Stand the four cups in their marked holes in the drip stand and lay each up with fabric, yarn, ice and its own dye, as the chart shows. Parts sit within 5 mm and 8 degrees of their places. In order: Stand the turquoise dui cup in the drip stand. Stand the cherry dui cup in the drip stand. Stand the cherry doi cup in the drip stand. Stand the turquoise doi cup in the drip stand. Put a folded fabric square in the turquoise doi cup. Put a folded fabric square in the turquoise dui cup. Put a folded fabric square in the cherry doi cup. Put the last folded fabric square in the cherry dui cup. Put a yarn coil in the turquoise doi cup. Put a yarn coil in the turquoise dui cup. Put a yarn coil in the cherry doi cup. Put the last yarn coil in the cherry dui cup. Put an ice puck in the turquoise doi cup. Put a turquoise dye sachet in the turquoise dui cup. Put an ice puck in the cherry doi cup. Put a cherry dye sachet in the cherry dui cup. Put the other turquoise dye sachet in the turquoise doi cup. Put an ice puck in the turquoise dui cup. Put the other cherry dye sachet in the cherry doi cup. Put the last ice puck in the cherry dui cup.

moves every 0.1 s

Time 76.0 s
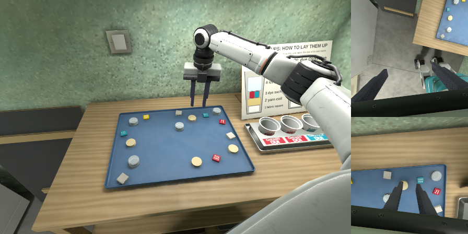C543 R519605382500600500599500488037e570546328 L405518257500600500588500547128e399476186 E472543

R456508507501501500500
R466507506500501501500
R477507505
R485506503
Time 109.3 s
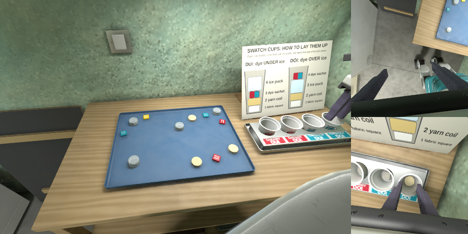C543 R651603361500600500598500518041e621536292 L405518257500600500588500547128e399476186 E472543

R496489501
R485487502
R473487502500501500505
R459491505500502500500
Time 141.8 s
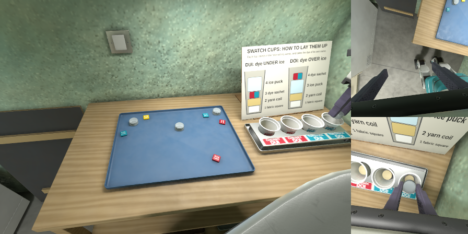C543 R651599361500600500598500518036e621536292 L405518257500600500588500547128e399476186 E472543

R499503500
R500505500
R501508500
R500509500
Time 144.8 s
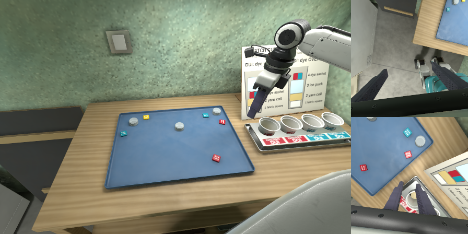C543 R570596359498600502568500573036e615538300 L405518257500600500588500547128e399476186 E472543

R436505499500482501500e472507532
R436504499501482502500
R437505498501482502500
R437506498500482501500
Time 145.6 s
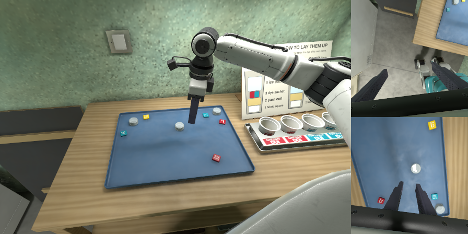C543 R510601357494600501517500599036e581545325 L405518257500600500588500547128e399476186 E472543

R436505498500484501500
R437507498501484502500
R437507499501485502500
R437506499501486502500
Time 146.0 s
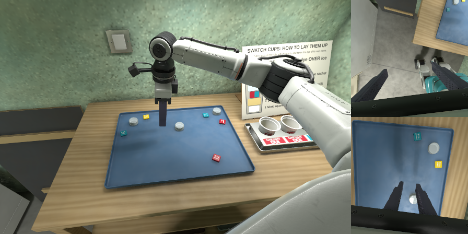C543 R483603356493600499493501600036e557546330 L405518257500600500588500547128e399476186 E472543

R438506498501487501500
R442507499501488501500e442497492
R447507499500490501500e446496487
R456507500501492501500e453494486
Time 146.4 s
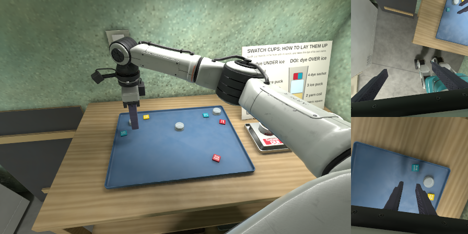C543 R457606355493600497475501597036e530545327 L405518257500600500588500547128e399476186 E472543

R465506500501494501500e462496485
R476505501
R485504501
R493503501
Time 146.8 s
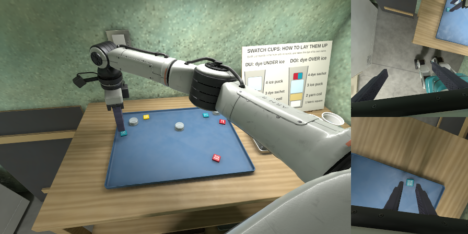C543 R446609355493600497470501595036e516544321 L405518257500600500588500547128e399476186 E472543

hold
hold
hold
hold
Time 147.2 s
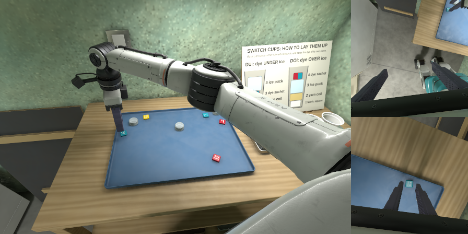C543 R445609355492600497470500595036e516544321 L405518257500600500588500547128e399476186 E472543

R501505501500498501500
R502511501500496501500
R502518500500496500500
R500522500500496500500
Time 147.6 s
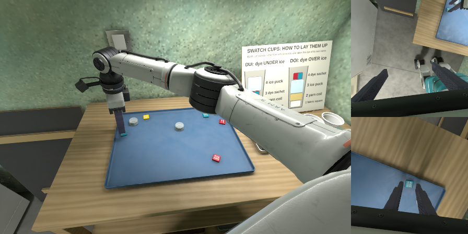C543 R446612356492600497466500594036e517546321 L405518257500600500588500547128e399476186 E472543

R500519500
R500512500
R500505500
hold
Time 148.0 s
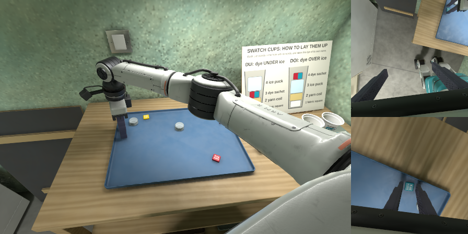C543 R446619355492600497464500593036e516549320 L405518257500600500588500547128e399476186 E472543

hold
R500500500500500500485
hold
hold
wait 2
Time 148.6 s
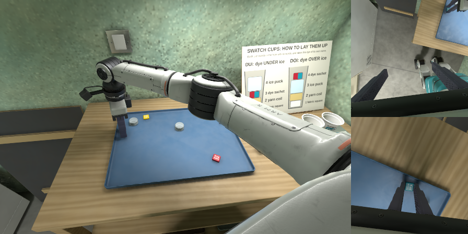C543 R446619355492600497464500593024e517549320 L405518257500600500588500547128e399476186 E472543

hold
hold
R500500500500500500497
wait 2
R500494500
R501487500
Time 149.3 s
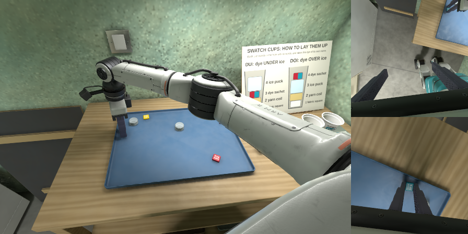C543 R446619355492600497464500593023e517549320 L405518257500600500588500547128e399476186 E472543

R504477500500501500500
R509469501500503500500
R524467502500507500500
R541470503500511500500e548491520
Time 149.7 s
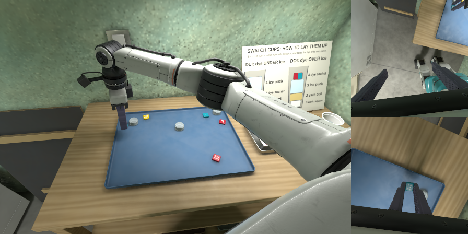C543 R451606356491600498469499595023e524545325 L405518257500600500588500547128e399476186 E472543

R554477505499514500500e559494518
R560485506499515499500e559496513
R563490508499516499500
R563493510499517499500
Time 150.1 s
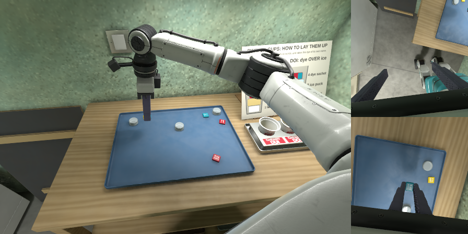C543 R476598359491600500490499600023e550543330 L405518257500600500588500547128e399476186 E472543

R564494511498518500500
R564496511499519500500
R563497512499520499500
R563498513499520499500e547496487
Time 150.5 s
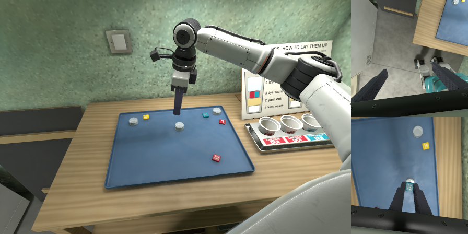C543 R503596363491600502519499598023e574544327 L405518257500600500588500547128e399476186 E472543

R563498513499520499500e547494483
R563498512499520500500
R563498512500521500500
R563499511500521499500
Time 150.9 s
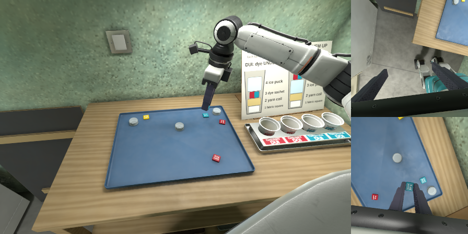C543 R531595369492600505548500588023e594542319 L405518257500600500588500547128e399476186 E472543

R563499510500521499500
R563500509500521499500
R564500506499520500500
R564500504499520500500
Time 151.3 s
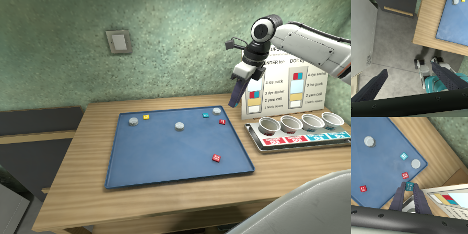C543 R559595372494600506573500568023e607540309 L405518257500600500588500547128e399476186 E472543

R564500502500520499500
R564501499500519499500
R564501496500518499500
R563501492500518499500
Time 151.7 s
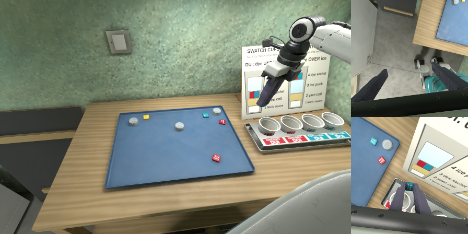C543 R587595372496600507590500544023e617537298 L405518257500600500588500547128e399476186 E472543

R562502489500517500500
R561503486500516500500
R557504484500514499500e514494474
R551505482500512499500e511496476
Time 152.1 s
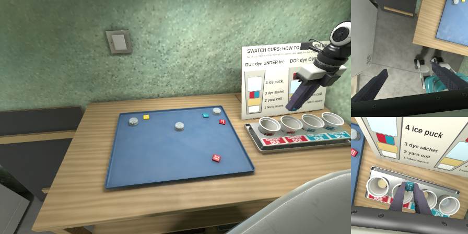C543 R613597366498600508598500521023e624533286 L405518257500600500588500547128e399476186 E472543

R541505484500510500500
R532505486500507500500
R521506490500504499500
R513505494500501499500
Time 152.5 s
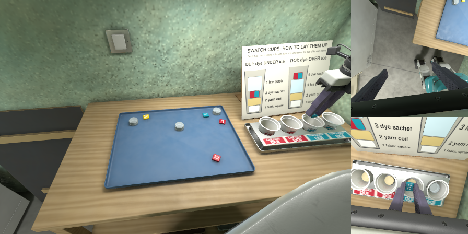C543 R627598360499600509599500511023e626531279 L405518257500600500588500547128e399476186 E472543

R506503497
hold
hold
R500500500
R500501500
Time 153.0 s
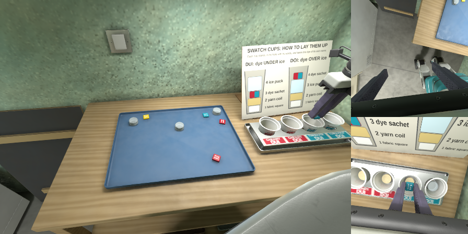C543 R629599359499600509599500511023e627531278 L405518257500600500588500547128e399476186 E472543

R501504500
R502508499
R501509499
R500507500500500500508
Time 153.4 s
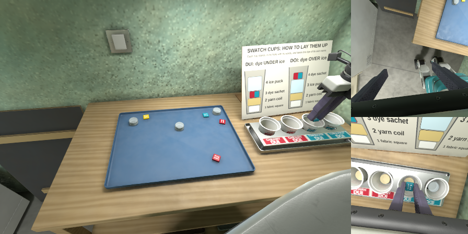C543 R630603359499600508599500511023e627531278 L405518257500600500588500547128e399476186 E472543

R500504500
hold
hold
hold
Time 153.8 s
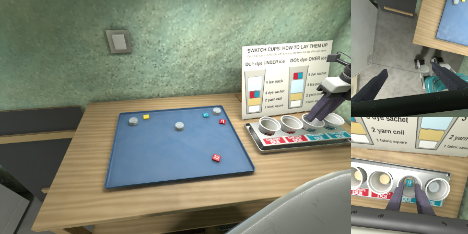C543 R630603359499600508599500511031e627531278 L405518257500600500588500547128e399476186 E472543

hold
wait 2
R500494500
R498487500
R490481501
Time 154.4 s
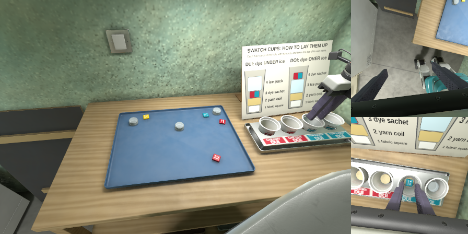C543 R629601359499600509599500511031e627531278 L405518257500600500588500547128e399476186 E472543

R479478502500500500516
R463482503
R449490503500499500500
R441496504501498500500
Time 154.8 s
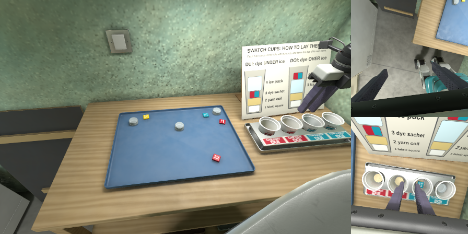C543 R618593360499600509599500511031e626531280 L405518257500600500588500547128e399476186 E472543

R438499504501498501500
R436501504
R436502505500498501500
R436503505501498501500
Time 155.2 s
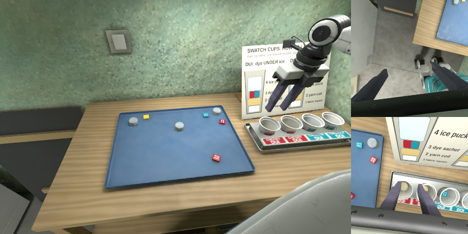C543 R587593362499599510599499514047e622534289 L405518257500600500588500547128e399476186 E472543

R437504504501498501500
R437504504501498501500
R437504505501498500500e474509535
R436504505501498500500e470508534
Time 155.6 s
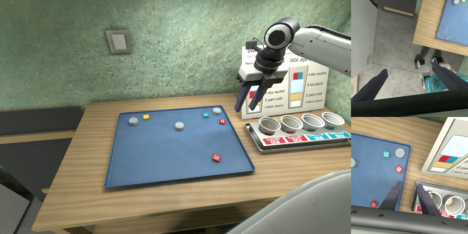C543 R559595364499599511599499516047e612539303 L405518257500600500588500547128e399476186 E472543

R436504505501498501500e465508534
R437506504501498501500e462508532
R437506504502498501500
R437505505502497501500
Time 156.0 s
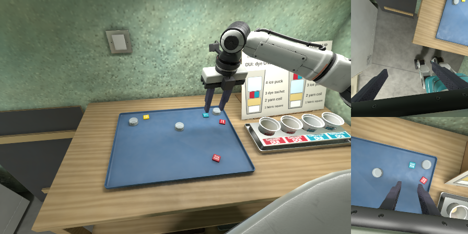C543 R531597366498599513598500519047e596543318 L405518257500600500588500547128e399476186 E472543

R437506505
R437506504501498501500
R437506504502498501500
R437506505502498501500
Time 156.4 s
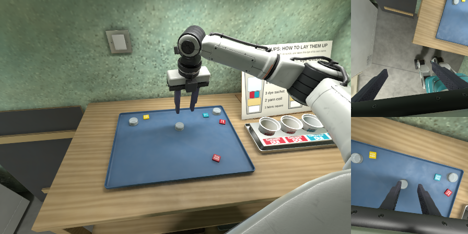C543 R504600368497599514597500522047e573546327 L405518257500600500588500547128e399476186 E472543

R437506505502498501500e445500509
R437507505e442497505
R438507505502498501500
R441507505
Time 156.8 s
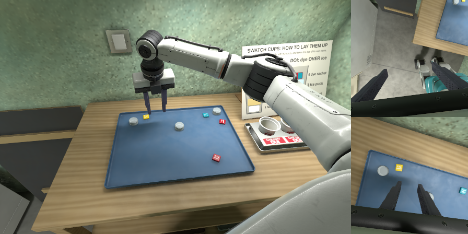C543 R480602370497599515597500524047e547545330 L405518257500600500588500547128e399476186 E472543

R447507504501498501500
R456507504
R466507504
R477506503
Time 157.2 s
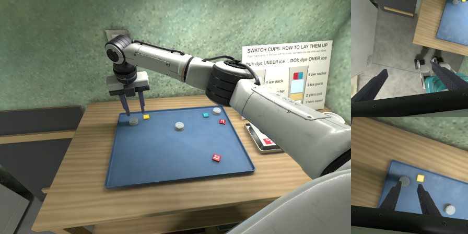C543 R457606371496599515596500526047e525545325 L405518257500600500588500547128e399476186 E472543

R487505502
R494503502
R498501501501500500500
hold
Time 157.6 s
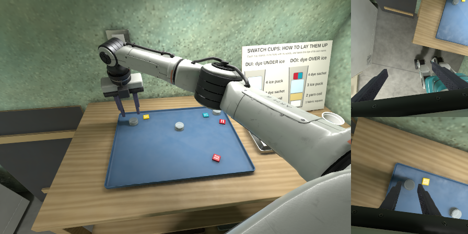C543 R453607372496599516596500526047e520545323 L405518257500600500588500547128e399476186 E472543

hold
R501505501
R501512500
R501519500
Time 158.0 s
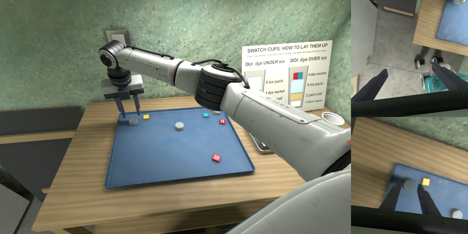C543 R453610372496599517596500526047e521546323 L405518257500600500588500547128e399476186 E472543

R501522501
R501519500
R500512500
R500505500
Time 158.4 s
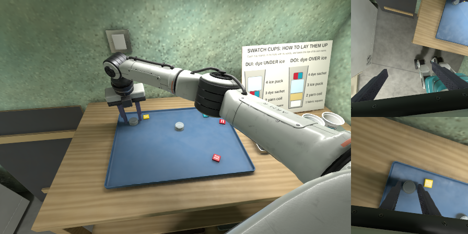C543 R453617372496599517596500526047e521550322 L405518257500600500588500547128e399476186 E472543

R500502500
hold
R500500500500500500486
hold
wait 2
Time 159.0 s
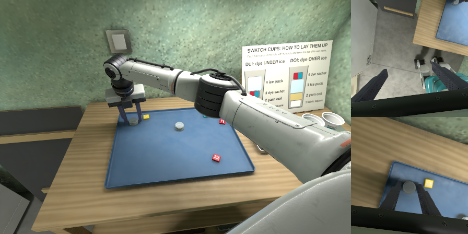C543 R453618372496599517596500526047e521550322 L405518257500600500588500547128e399476186 E472543

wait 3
R500500500500500500496
hold
hold
R502494500
R507488499
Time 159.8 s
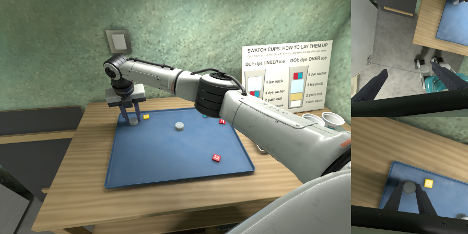C543 R454617372496598517596500526036e521550322 L405518257500600500588500547128e399476186 E472543

R518484499e526493511
R529483498
R543482498
R554482499
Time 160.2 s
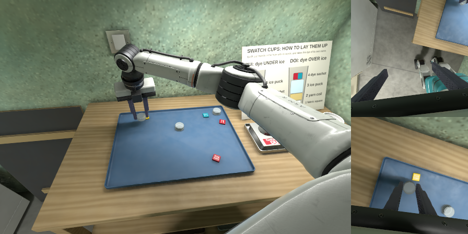C543 R466610371496598518596500526036e537548328 L405518257500600500588500547128e399476186 E472543

R561484500
R564487501e561494503
R565489502
R565489502
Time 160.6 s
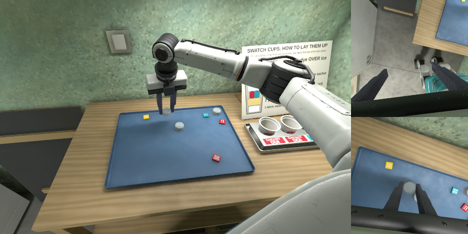C543 R493603372495598518596500526036e564546329 L405518257500600500588500547128e399476186 E472543

R566490503
R566492503
R566493503499500500500
R565493503
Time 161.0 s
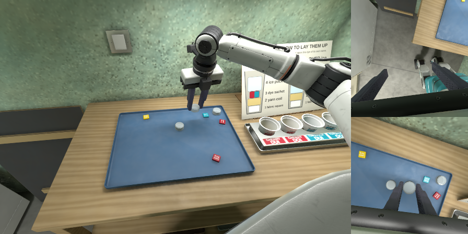C543 R521599373495598517596500527036e588545322 L405518257500600500588500547128e399476186 E472543

R565494501
R565494500
R566495498
R565495496
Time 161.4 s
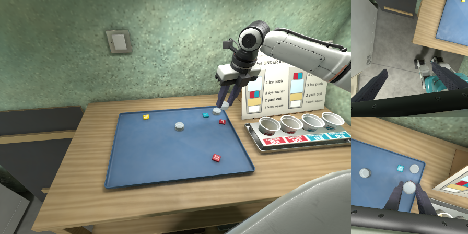C543 R546597373495598517596500527036e607541309 L405518257500600500588500547128e399476186 E472543

R565496494
R565497491
R564498488
R562499485
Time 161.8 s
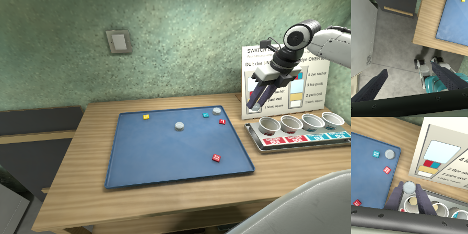C543 R578595369495598517596500527036e620536293 L405518257500600500588500547128e399476186 E472543

R559501482e520489463
R553502481
R543503482
R533505484499500499500
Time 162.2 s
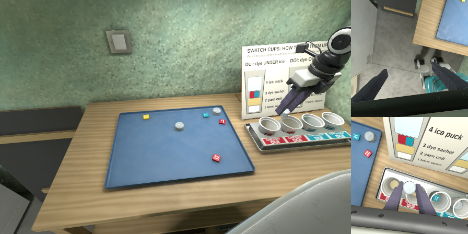C543 R601596361495598517596500527036e627531278 L405518257500600500588500547128e399476186 E472543

R522506490
R513506494
R506504497
hold
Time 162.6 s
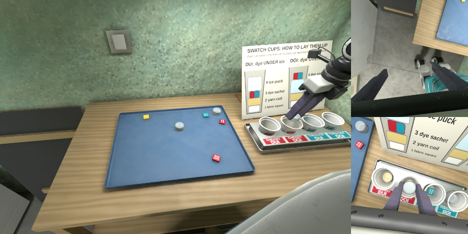C543 R608599357496599516596500527036e628530273 L405518257500600500588500547128e399476186 E472543

hold
R500502500
R500505499
R501508499
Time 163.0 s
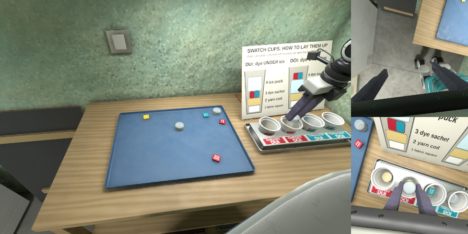C543 R608600357496599516596500527036e628530273 L405518257500600500588500547128e399476186 E472543

R501509499
R501508499
R500505500500500500510
R500502500500500500506
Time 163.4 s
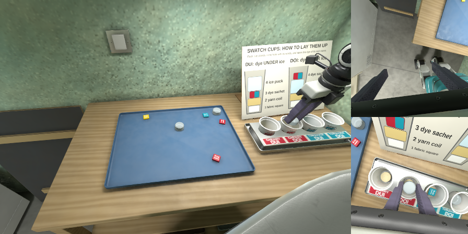C543 R608603357496599516596500527036e628530273 L405518257500600500588500547128e399476186 E472543

hold
hold
hold
hold
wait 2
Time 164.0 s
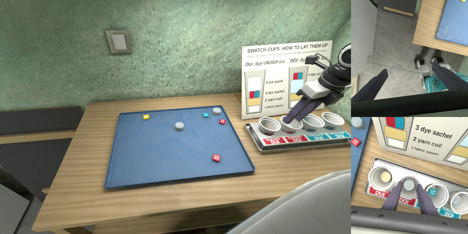C543 R608603357496599516596500527042e628530273 L405518257500600500588500547128e399476186 E472543

R500495500
R498490501
R489486503500499500500
R479485505500496500494
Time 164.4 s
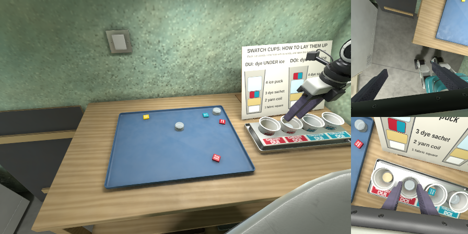C543 R606599358496599516596500527042e628530274 L405518257500600500588500547128e399476186 E472543

R467490508498489500500
R457497510497482499500
R453502512496477498500
R454504512496474498500
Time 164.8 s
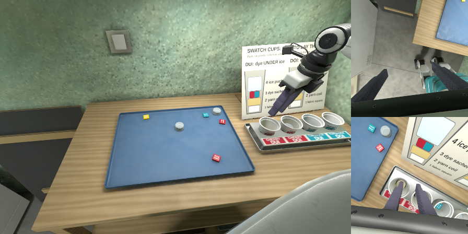C543 R589597362494599511587500550036e624533286 L405518257500600500588500547128e399476186 E472543

R456505511497473497500
R457507510497473497500
R456508511497474497500
R456509511497474497500
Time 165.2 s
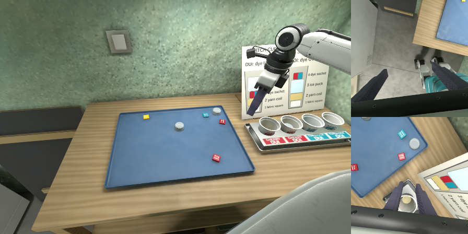C543 R570600366495600503560500580036e614539302 L405518257500600500588500547128e399476186 E472543

R457510511498475496500e471507531
R459512510499478497500e471506527
R466512509500484498500
R475514506500489498500
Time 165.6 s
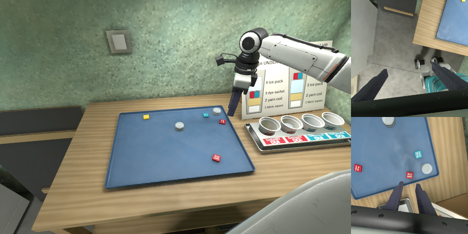C543 R553605371499600500531500595036e602543314 L405518257500600500588500547128e399476186 E472543

R485512503
R493510501
R498506501500500501500
hold
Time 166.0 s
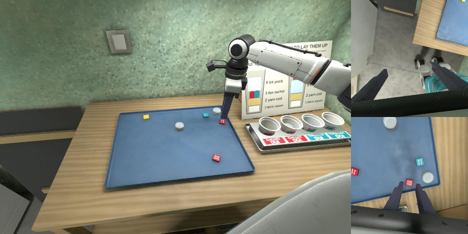C543 R548609372500600500526500596036e598545316 L405518257500600500588500547128e399476186 E472543

hold
hold
R501505499
R502511499
